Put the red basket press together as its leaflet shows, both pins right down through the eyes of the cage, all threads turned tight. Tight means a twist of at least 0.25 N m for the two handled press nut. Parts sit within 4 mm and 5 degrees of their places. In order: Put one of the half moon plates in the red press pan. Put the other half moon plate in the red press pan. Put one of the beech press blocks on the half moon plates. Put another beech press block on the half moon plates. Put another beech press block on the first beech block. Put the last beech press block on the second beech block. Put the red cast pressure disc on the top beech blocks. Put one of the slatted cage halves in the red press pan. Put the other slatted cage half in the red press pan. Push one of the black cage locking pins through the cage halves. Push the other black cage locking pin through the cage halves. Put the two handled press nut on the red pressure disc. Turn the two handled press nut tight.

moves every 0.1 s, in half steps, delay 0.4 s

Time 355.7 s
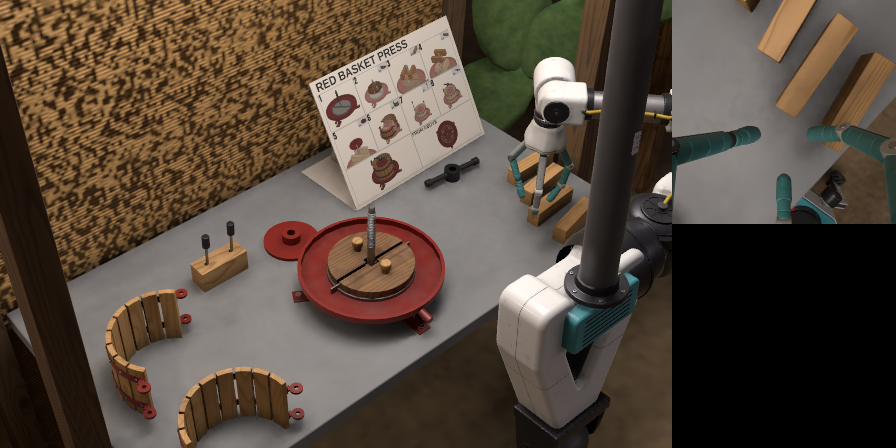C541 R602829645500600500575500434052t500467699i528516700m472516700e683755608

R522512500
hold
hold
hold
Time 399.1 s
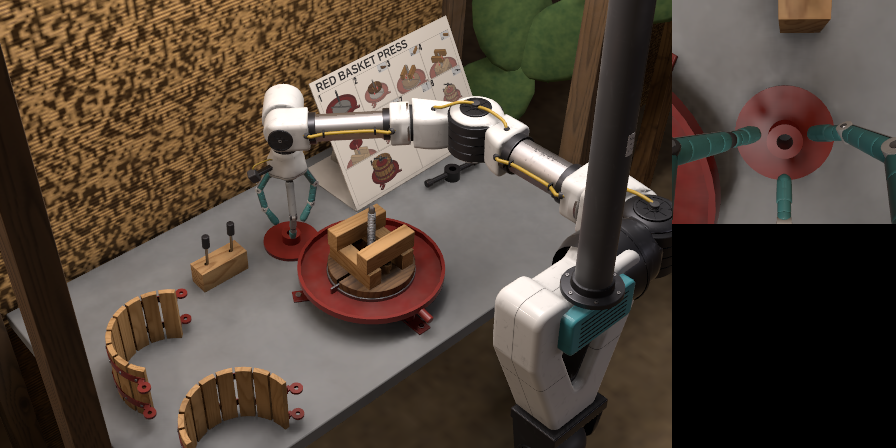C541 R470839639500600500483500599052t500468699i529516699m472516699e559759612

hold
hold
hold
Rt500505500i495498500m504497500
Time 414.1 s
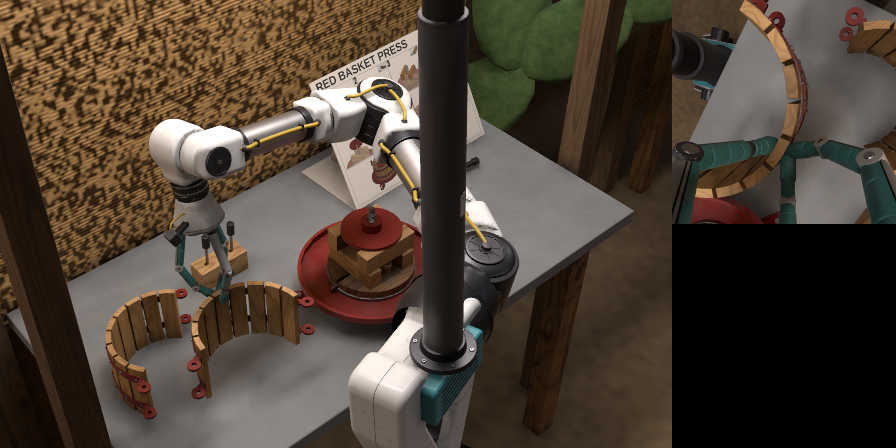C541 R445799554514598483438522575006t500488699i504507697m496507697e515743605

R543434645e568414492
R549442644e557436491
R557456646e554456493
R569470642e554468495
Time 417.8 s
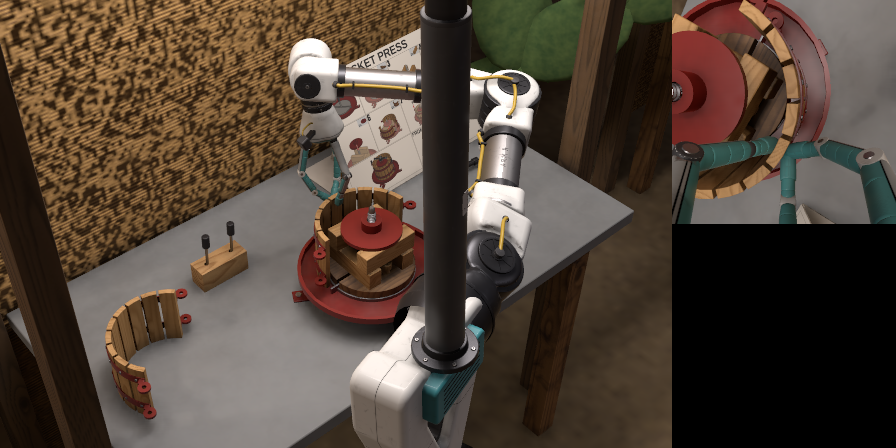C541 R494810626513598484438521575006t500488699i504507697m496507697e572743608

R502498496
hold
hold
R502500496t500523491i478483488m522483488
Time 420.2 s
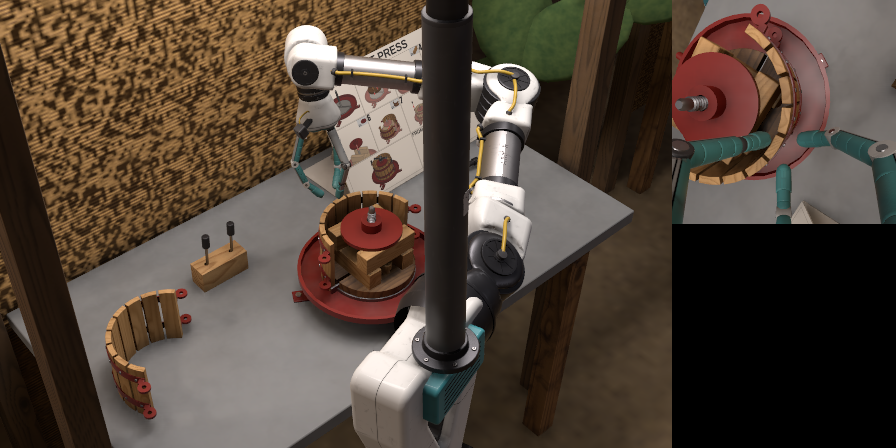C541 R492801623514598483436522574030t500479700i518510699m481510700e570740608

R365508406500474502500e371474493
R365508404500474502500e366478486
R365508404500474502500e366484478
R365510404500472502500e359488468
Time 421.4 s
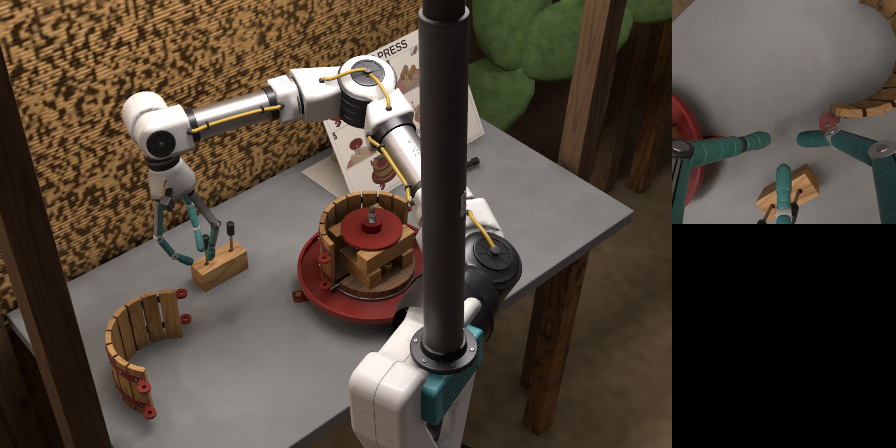C541 R429806580520597491411522540030t500479700i518510699m481510700e509729599

R382504414500476502500
R403508430502480502500
R433516450502486502500
R461516469
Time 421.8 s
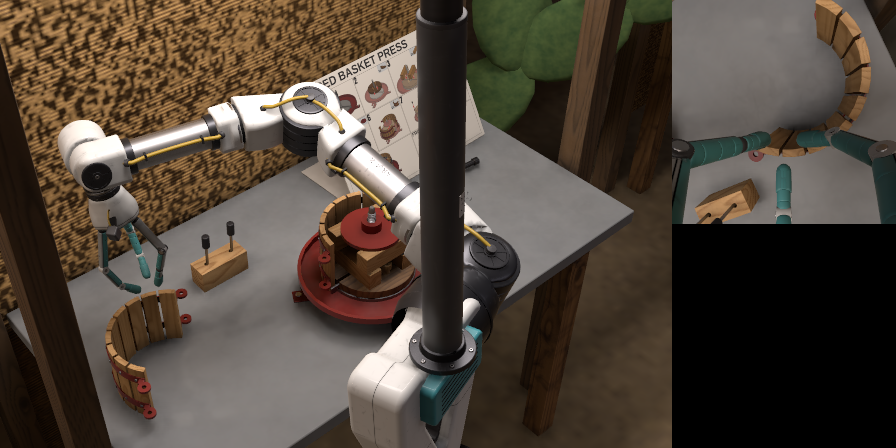C541 R407807565522597494406523526030t500479700i518510699m481510700e485732583

hold
hold
hold
R502498498
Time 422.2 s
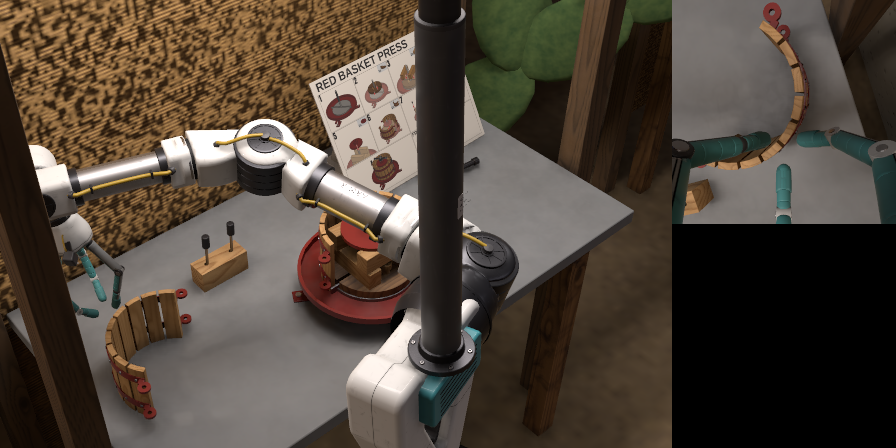C541 R391810554522597496404523515030t500479700i518510699m481510700e468736564

R502498498500500500500
hold
hold
R506512495
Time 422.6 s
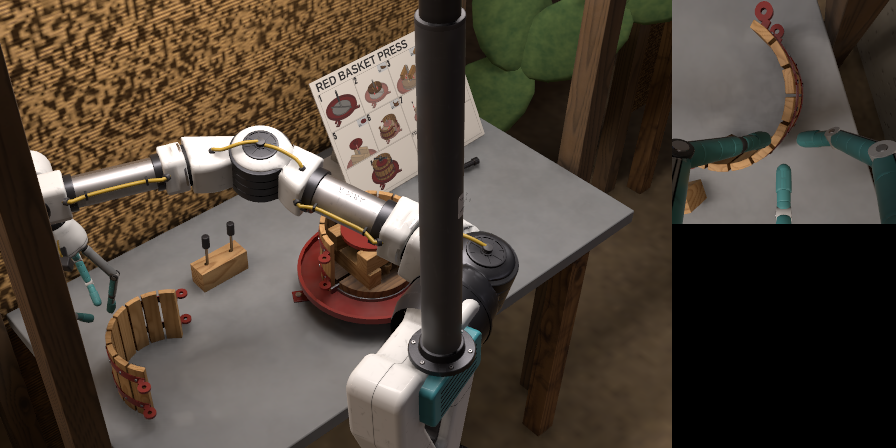C541 R390810553522598497404522515030t500479700i518510699m481510700e467738562

R510528495
R514548495
R516556495
R516554495e505522516
R512542495
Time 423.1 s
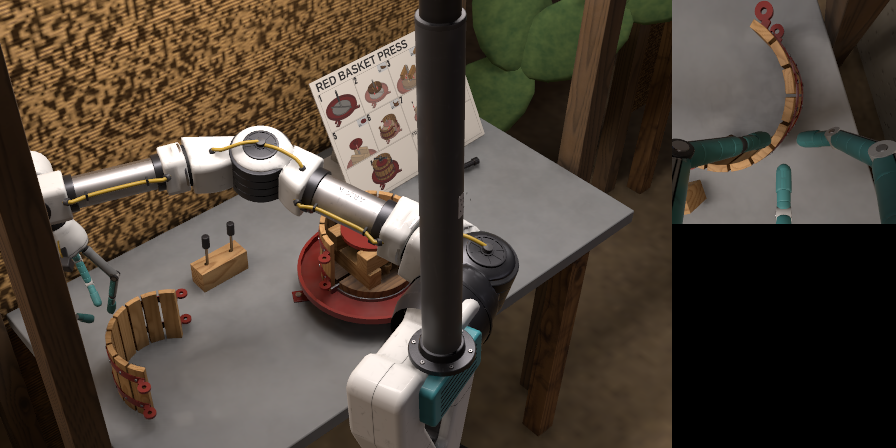C541 R390811553522598496404522515030t500479700i518510699m481510700e467738562

R508524495
hold
hold
hold
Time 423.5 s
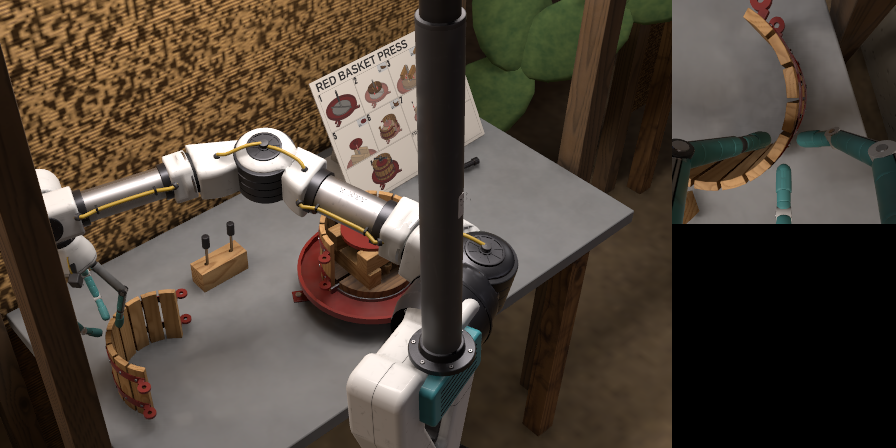C541 R392821553522598497404522515030t500479700i518510699m481510700e468742565

hold
Rt500505500i496498500m505497500
R502498498
Rt500505500i496498500m505497500
Rt500505500i496497500m505497500
Rt500505500i496497500m505497500
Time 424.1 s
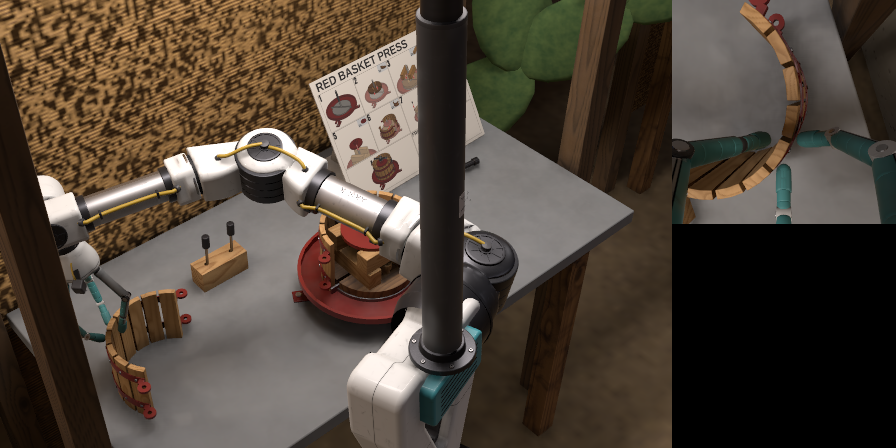C541 R393823552522598497404522515030t500479700i518510699m481510700e468742566

Rt500505500i496497500m506496499
Rt500500499i495497500
Rt500500499i495496499
Rt500511496i488492495m513491494
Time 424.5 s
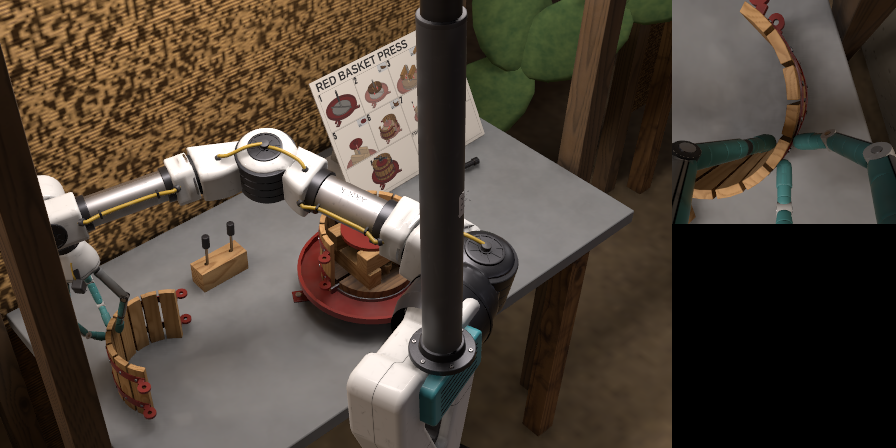C541 R393823552522598496404522515019t500485700i514508700m486508700e468742566

Rt500522492i478486488m523485488
Rt500529488i471481483m530480483
hold
R502486498
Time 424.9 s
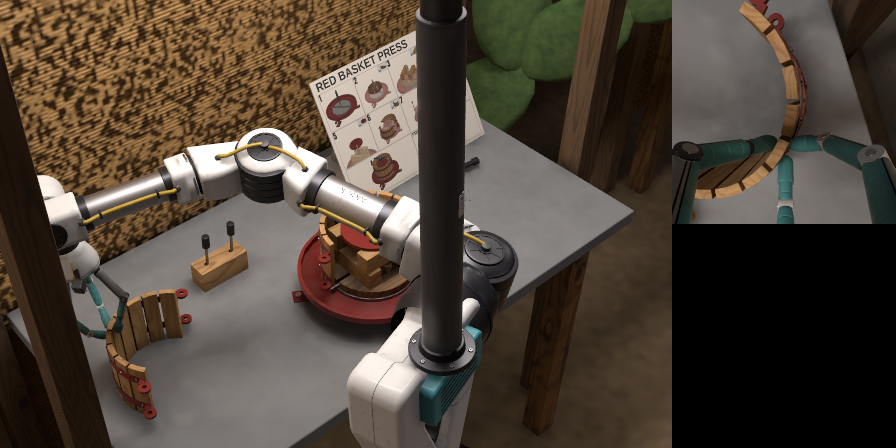C541 R393823552522598496404522515013t500486700i510507700m491507700e469742566

R502466498i475482486
R506446497500490500500
R514432497500476500500
R524426498500454500500
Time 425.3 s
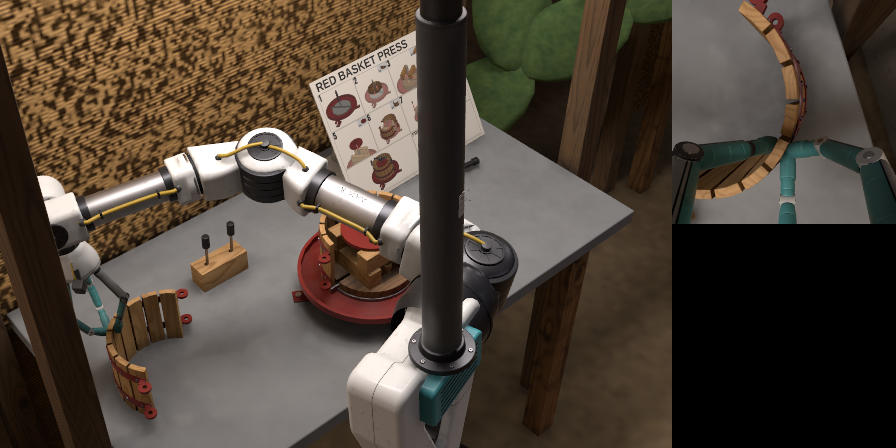C541 R393823552522598497404522515006t500488699i504506697m497506698e469742567

R534426499500434498500e519460514
R542426496500418498500e528458520
R546426496502408498500e530458523
R546426496502404498500e535462527
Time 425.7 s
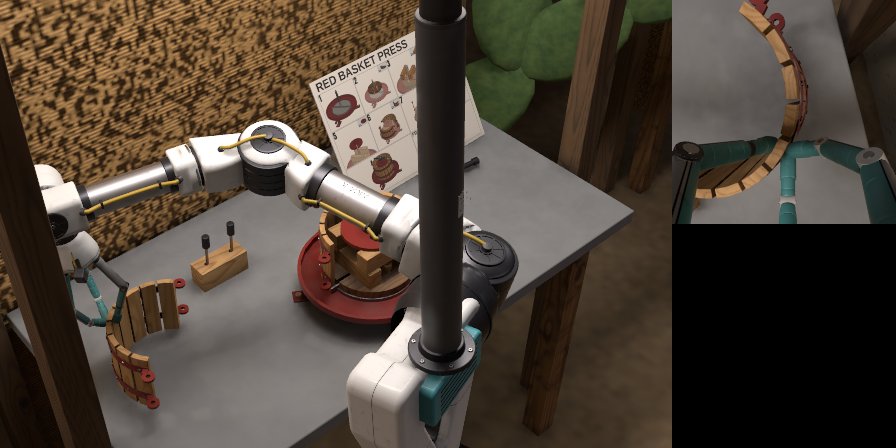C541 R394815553521598498403521507006t500488699i504507697m497507698e470739567

R546428496502400498500e539462529
R545428492500400498500e541464531
R545426490500400498500e543464530
R545426488500400498500e547466532
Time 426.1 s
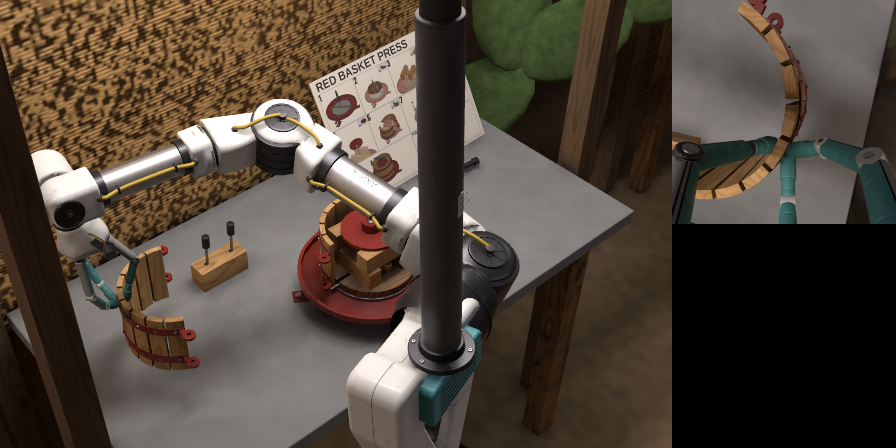C541 R400804553519598508410521462006t500488699i504507697m497507698e475732571

R543426488502400498500e552450525
R541428486502398498500e554450523
R541426486502398498500e557460527
R541428484502398498500e559474533
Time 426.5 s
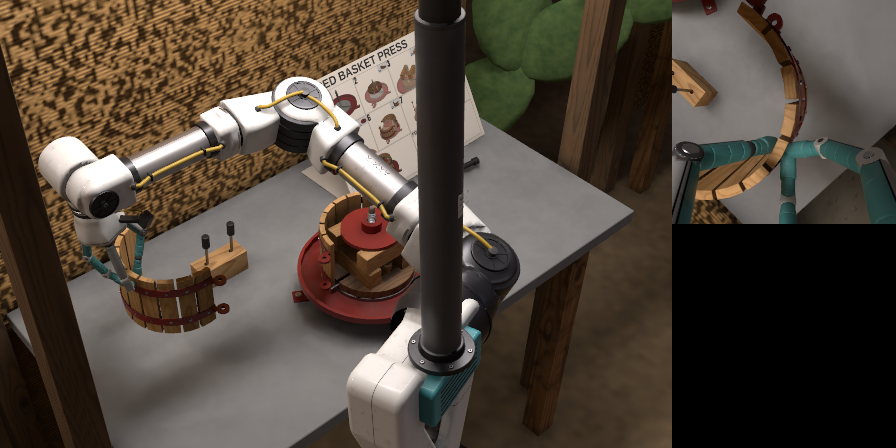C541 R407792553512598518445521419006t500488699i504507697m497507698e482725577

R541428488502400498500e558488537
R541428488502400498500e557490535
R541426486500400498500e555496535
R539424487500400500500e555498533
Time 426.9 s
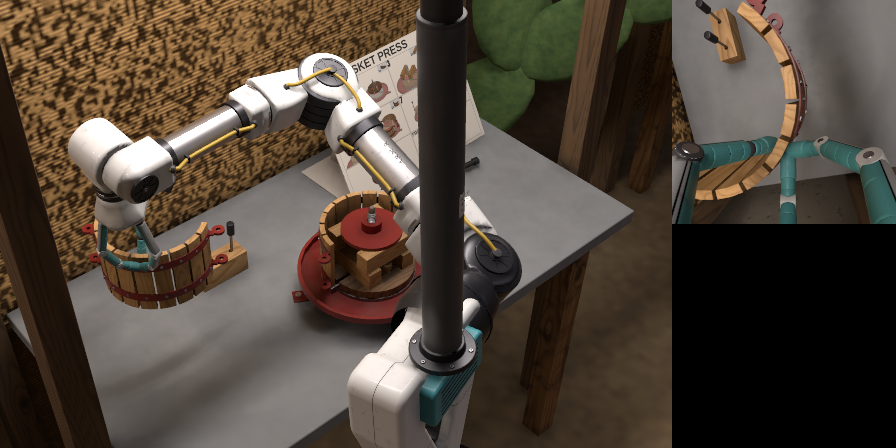C541 R413781552500598522500522402006t500488699i504507697m497507698e491717582

R539422487500400500500e551502532
R537426489502406500500e547504528
R535432491502414500500e538504523
R527450492502430500500e530508519
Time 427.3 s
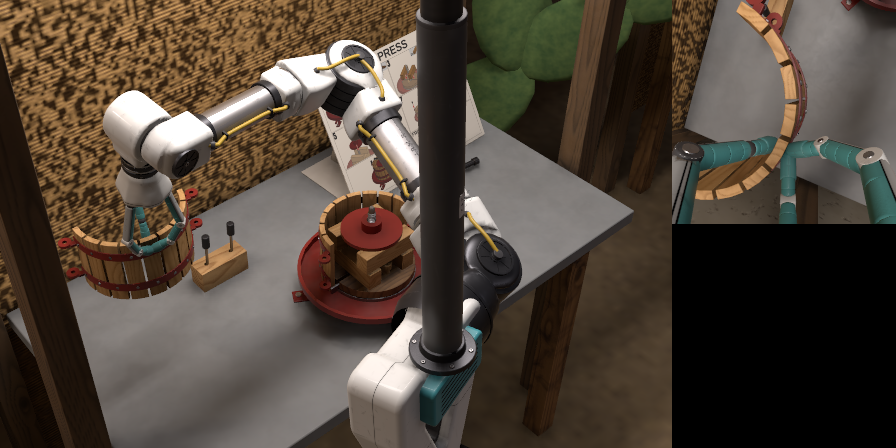C541 R419770550488598518554521418006t500488699i504506697m497507698e501715588

R519472492500450500500e524512518
R512488495500468500500e517512515
R506496495
hold
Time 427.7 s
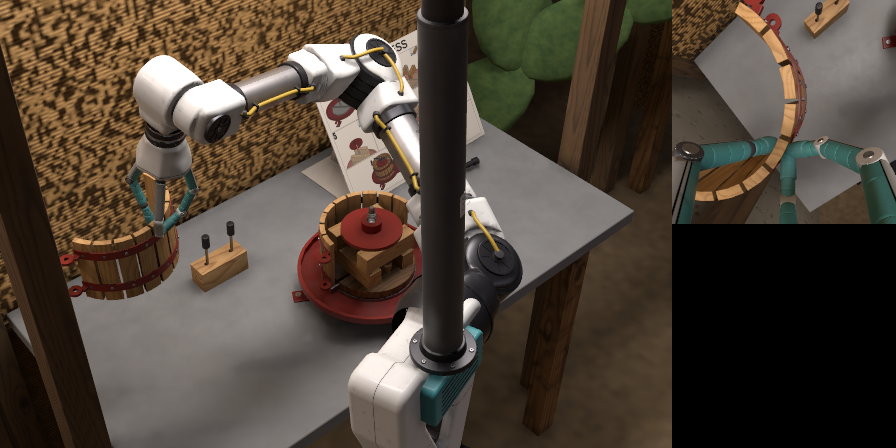C541 R425758549481598510588522457005t500488699i504506697m497507697e508715593

hold
hold
hold
R502494496500500504500
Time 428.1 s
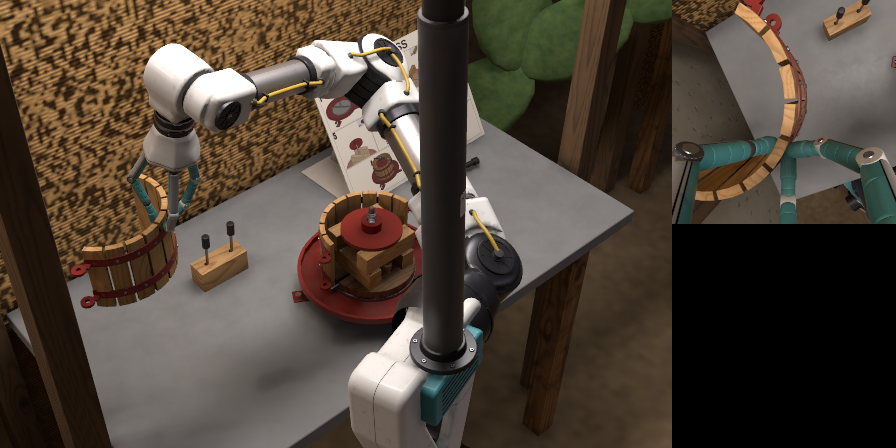C541 R427756548480598506594521474005t500488699i504506697m497507697e511716595

B497499493
B492495481
B486491467
B480487455
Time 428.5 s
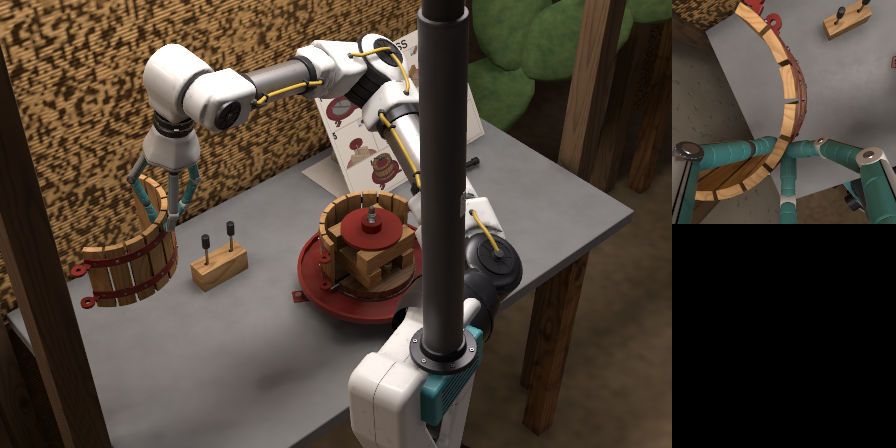C541 R427756548480598506594521474006t500488699i504506697m497507697e511716594

B475484443
B471481434
B468480427
B465480424
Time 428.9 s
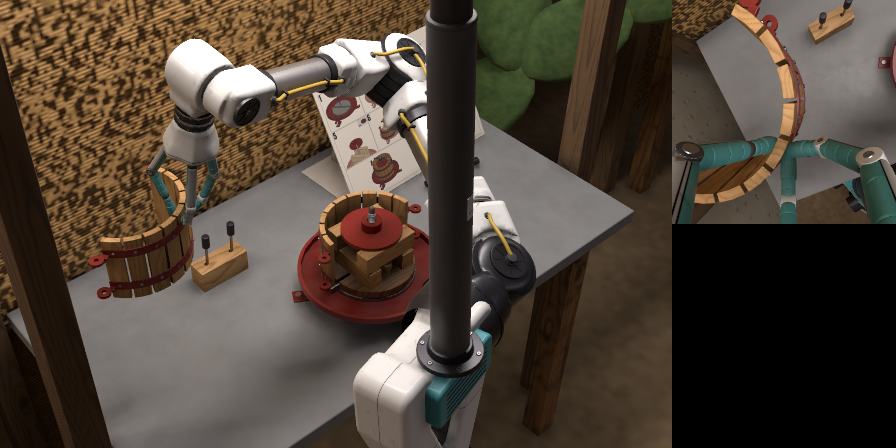C541 R436756554479598507592522468005t500488699i505506697m497507697e522716596

B465480422
B466481423
B468482428
B471483435
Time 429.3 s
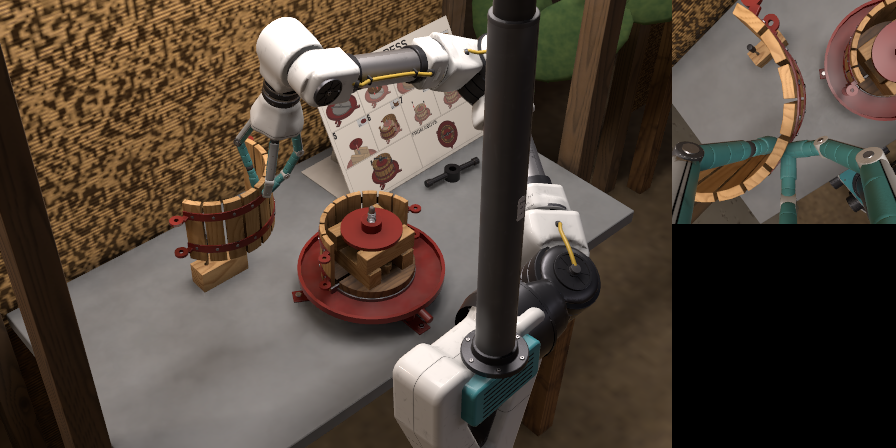C541 R471756571481598511584522451005t500488699i505506697m497507697e559717595

B475484444
R496496496 B480487454
B486491467
B492495481
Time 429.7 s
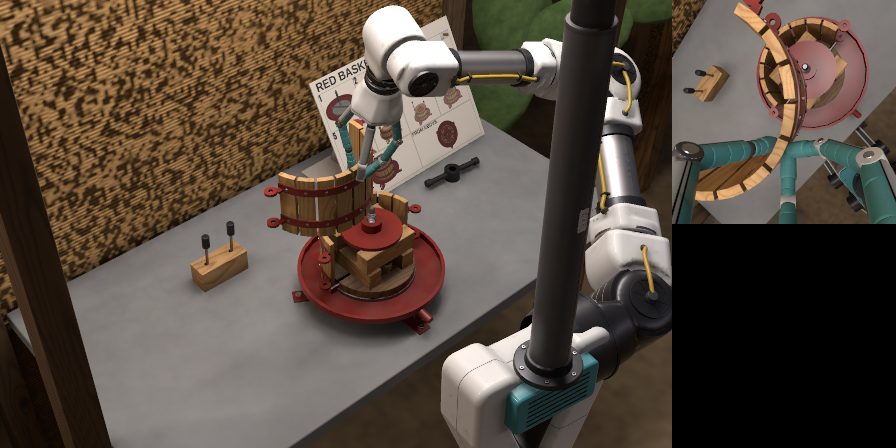C541 R510756580483597515572522434005t500488699i504506697m497507697e602716583

hold
hold
hold
hold
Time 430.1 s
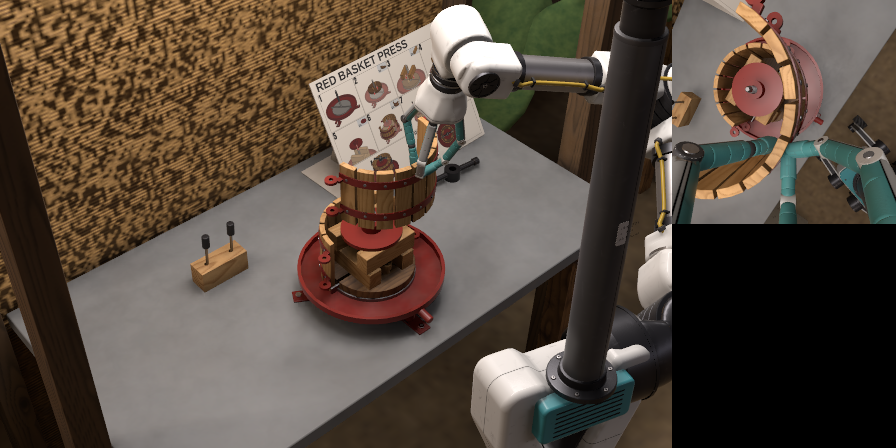C541 R533756581485597517563522426006t500488699i504506697m497507697e627716572

hold
hold
hold
hold
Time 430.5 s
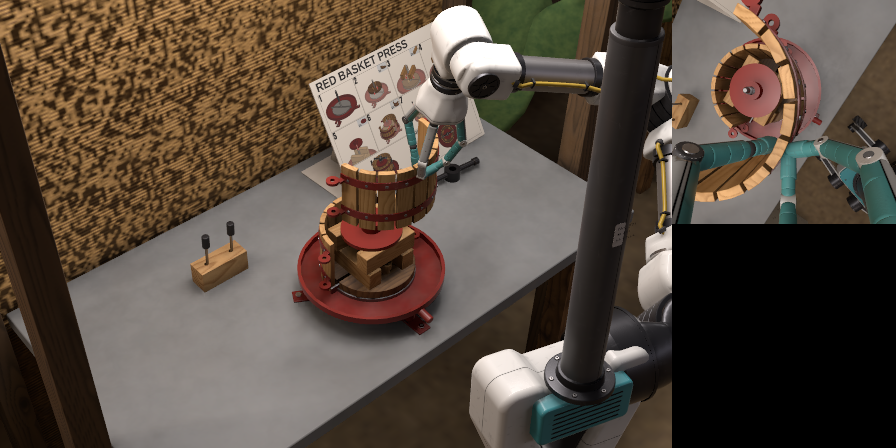C541 R532756581486598517563522425005t500488699i505506697m497507697e628716571

hold
R501514494
R503536492
R505572488
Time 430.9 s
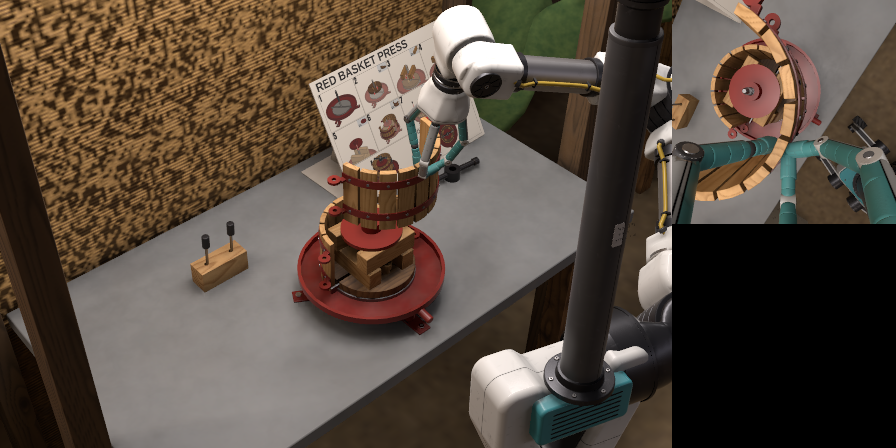C541 R533756581486598517563522425005t500488699i505506697m497507697e629716571

R507600485
R508626481e529560515
R510640481e529568515
R508636481e527566514
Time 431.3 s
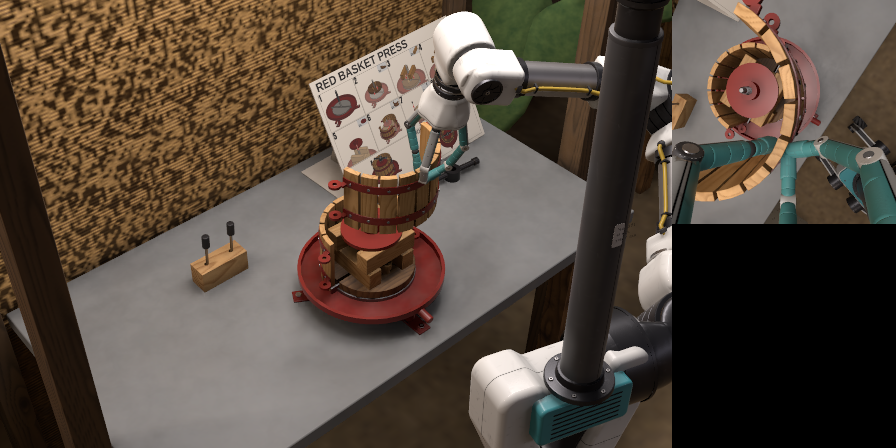C541 R533760580486598517563522425006t500488699i505506697m497507697e630718571

R505622484e519562512
R497592494
R490566503
R485544511
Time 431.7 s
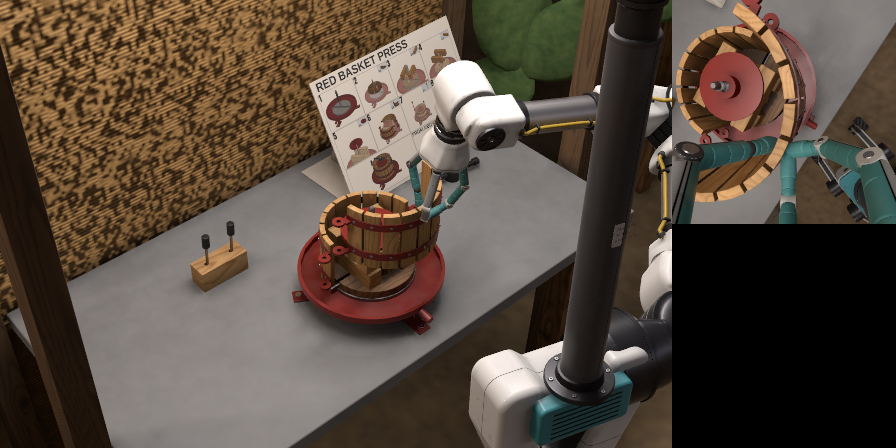C541 R535782578486598517563522425005t500488699i505506697m497507697e634727574

R485530511
R489518507
hold
hold
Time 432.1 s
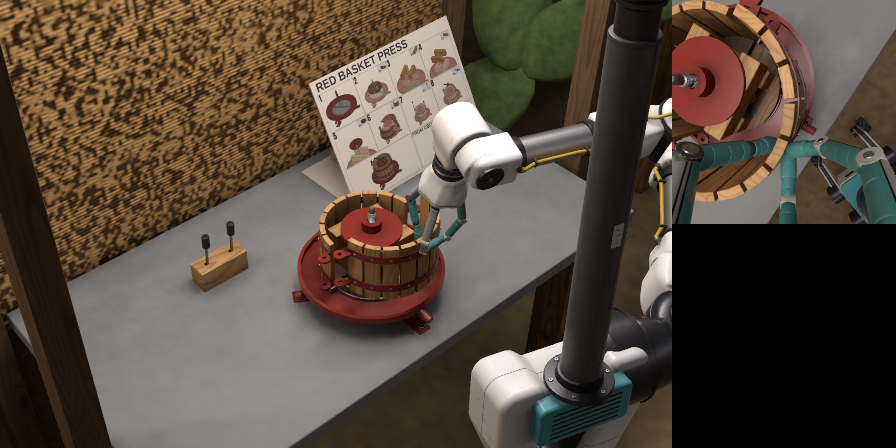C541 R535798578486598517563522425005t500488699i505506697m497507697e635736576

hold
hold
hold
hold
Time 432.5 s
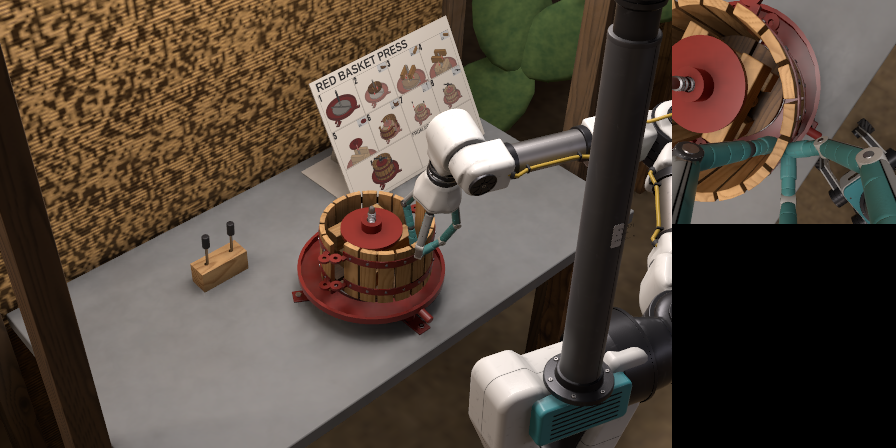C541 R533801580486598517563522425005t500488699i505506697m497507697e634739577

R502494498
hold
hold
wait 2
R498506496500504500500
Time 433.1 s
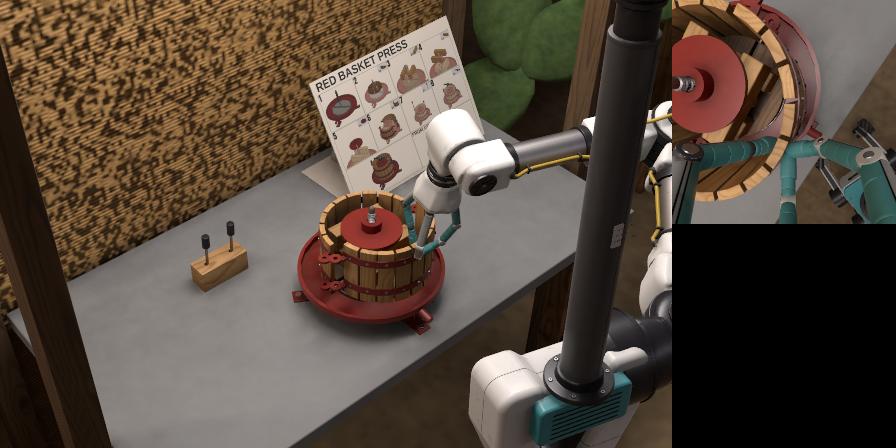C541 R533802580486598517563522425005t500488699i505506697m497507697e634739577

R495518494500506500500
R495530494500508500500
R496536496500506500500
R498534496500504500500
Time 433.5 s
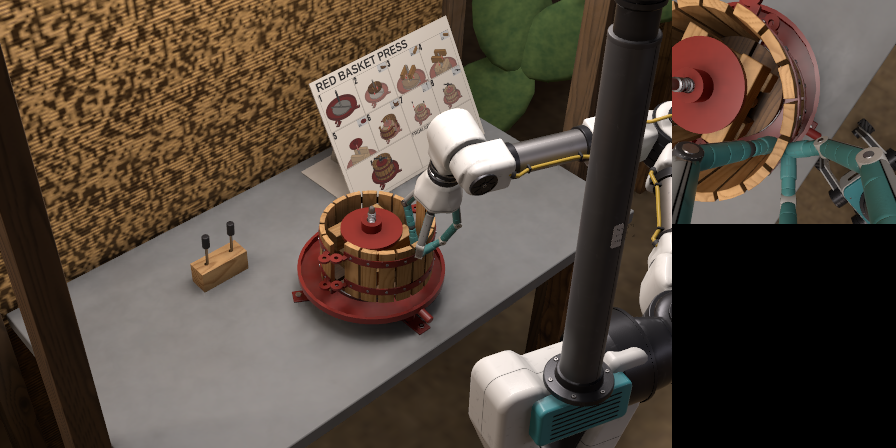C541 R533801580486598517563522425005t500488699i505506697m497507697e634739577

R498528496
R496516500
R492506505
R487500511
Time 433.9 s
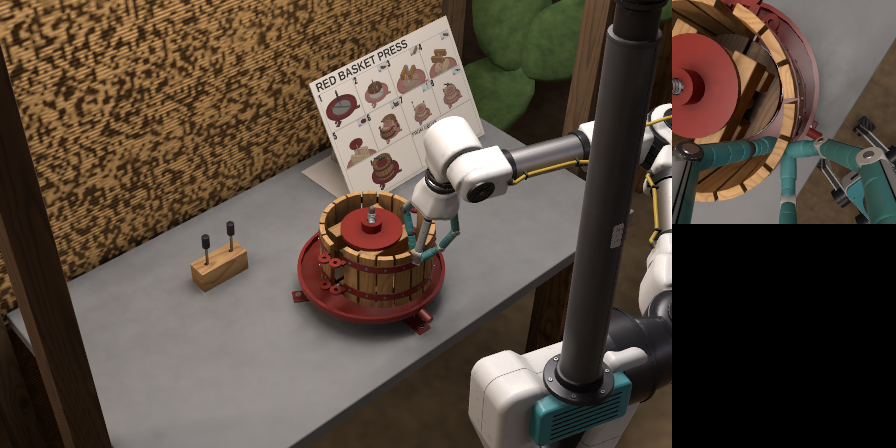C541 R533806580486598517560521423005t500488699i505506697m497507697e633741578

R481498518
R480498520
R480498520
R481498518
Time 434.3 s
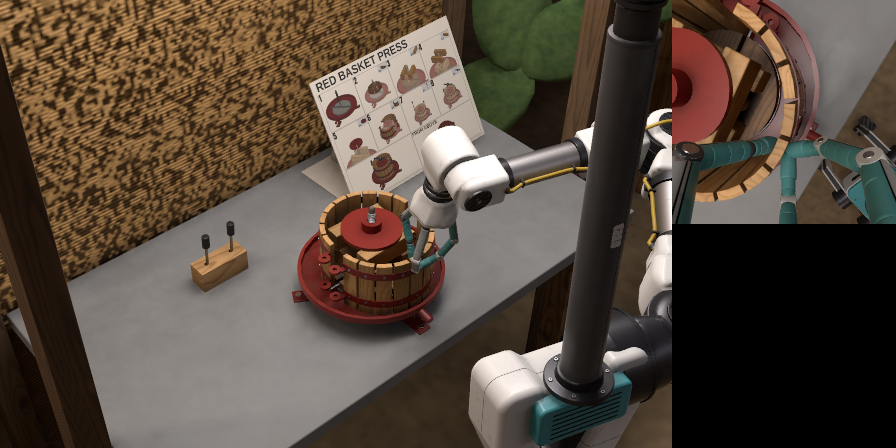C541 R532810580487598516560521422005t500488699i505506697m497507697e633743578

R485498513m525480485
R491498509
hold
hold
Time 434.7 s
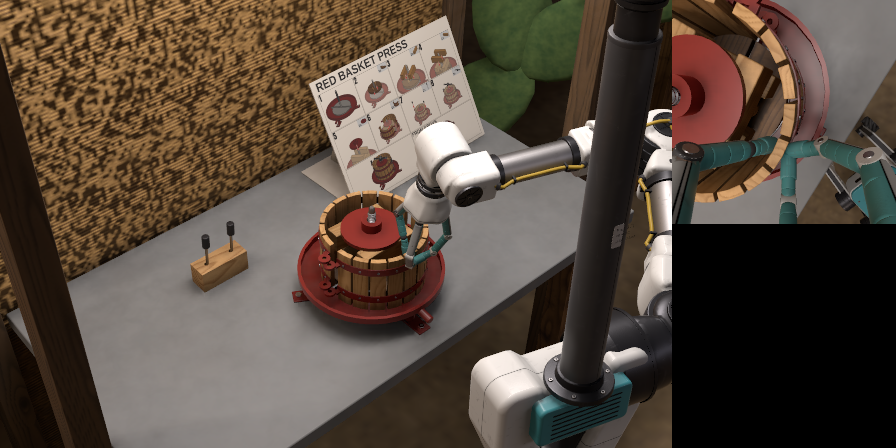C541 R529811583487598516560521422005t500488699i505506697m497507697e630744579

hold
R498500498500500500500t500521492i481486490m519485490
Rt500507498i493495497m507495497
Rt500499500i501500500m499500500
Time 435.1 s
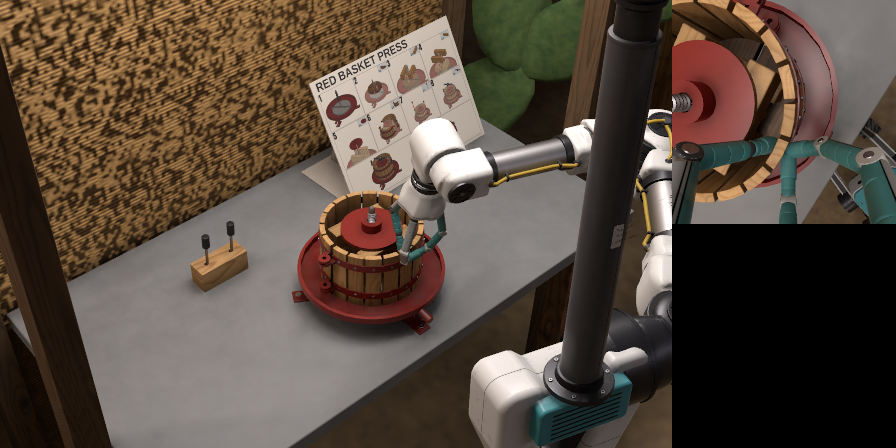C541 R528811585487598516560521422005t500488699i504506697m497507697e629744579

Rt500499500i501501500m499501500
Rt500498500i501501500m498501500
Rt500498500i501501500m498501500
Rt500494500i505502500m493502500
Ri509502501m489502501
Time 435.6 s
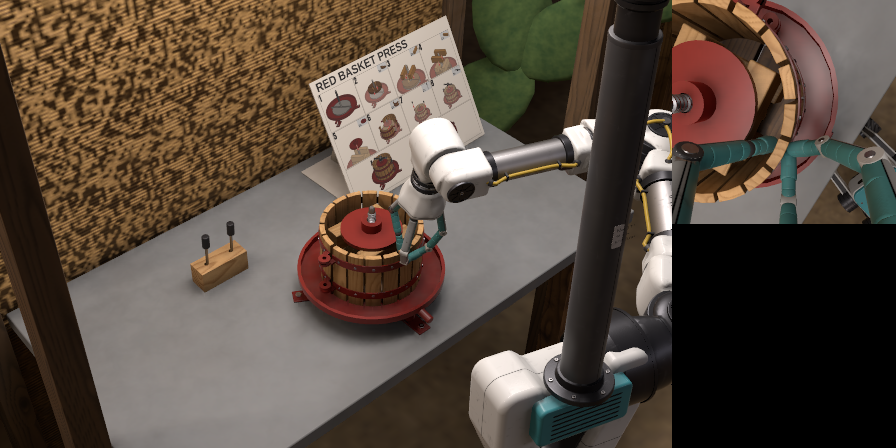C541 R528811586487598516560521422008t500487699i506507698m496508698e628744579

Rt500497500
Rm494500501
R500494496i502500501
R502484496i502500501
R501472494
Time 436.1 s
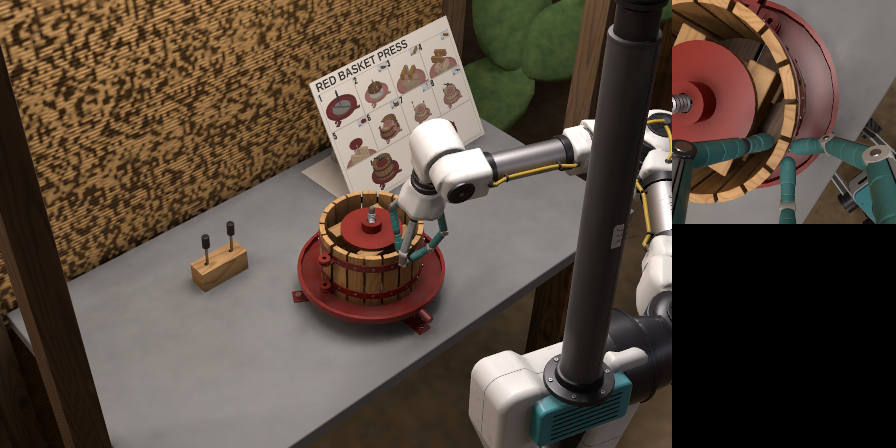C541 R528811586487598516560521422020t500481699i511510698m489510698e628744579

R503462492e508478495
R503458492e510476495
R501456494500502500500e506476495
R496458500e498478496
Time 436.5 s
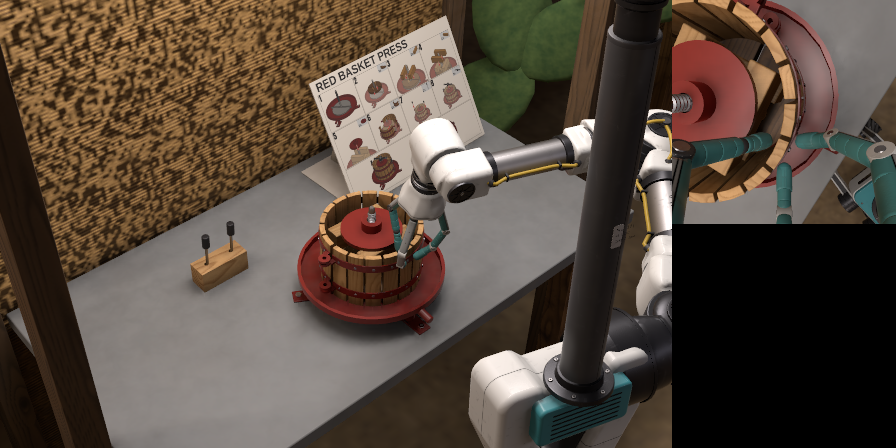C541 R528810585487598516560521422026t500480699i517510699m483510699e629744579

R483458514498508496500
R470456527496512496500
R450448547491522493500
R432438570487532491500
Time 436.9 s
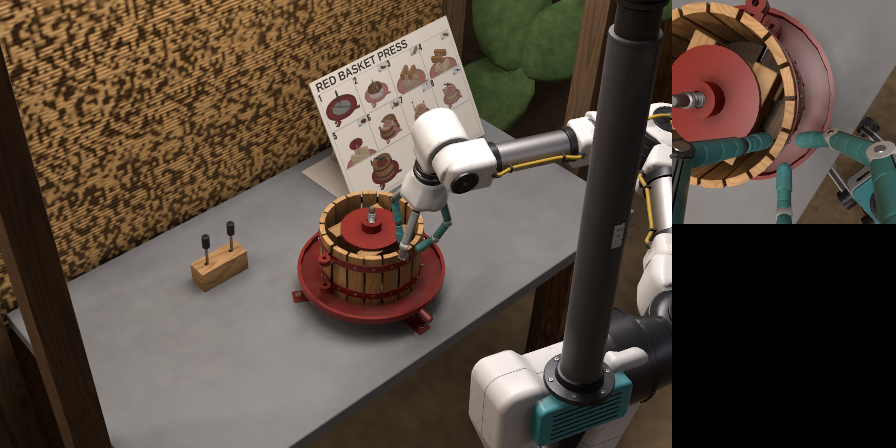C541 R528804585486598516559521422027t500480699i517510700m483510699e629740578

R416440590483540489500
R404450599483544489500
R406474599483542491500e343486478
R412492592485538493500
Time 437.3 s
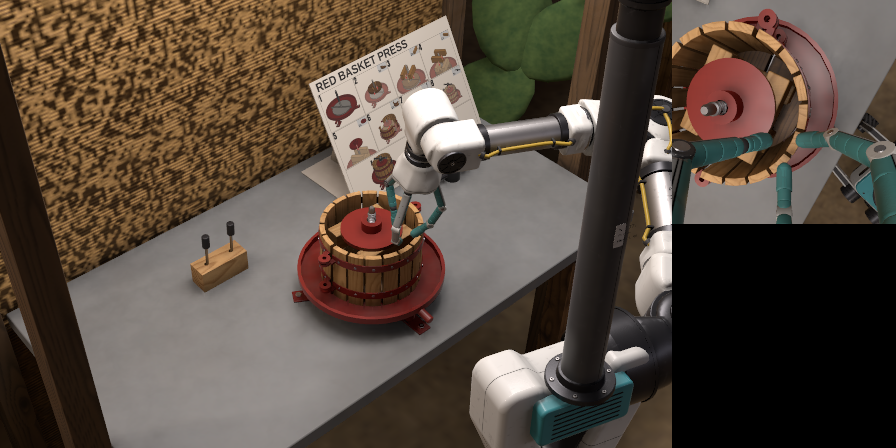C541 R525797589490598515555518418027t500480699i517510700m483510699e623736578

R434510570490528497500
R458520544496518498500
R480520522500510500500
R493512509
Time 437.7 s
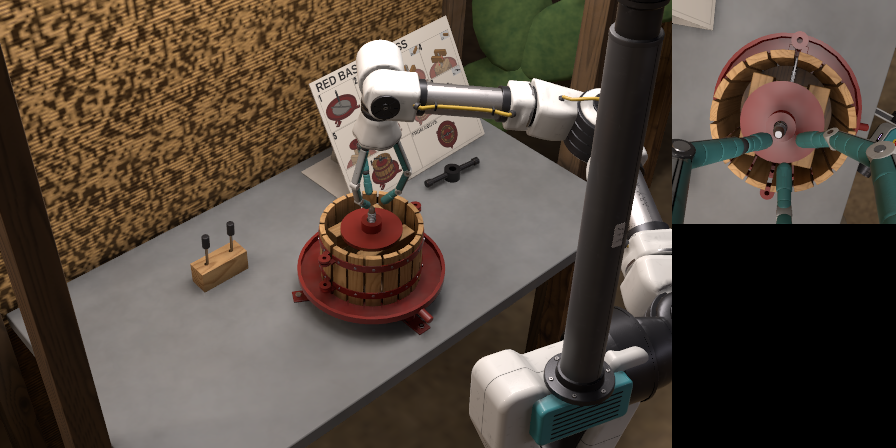C541 R510789604498600505535505406027t500480699i517510700m483510699e599732576

hold
hold
R500498498
hold
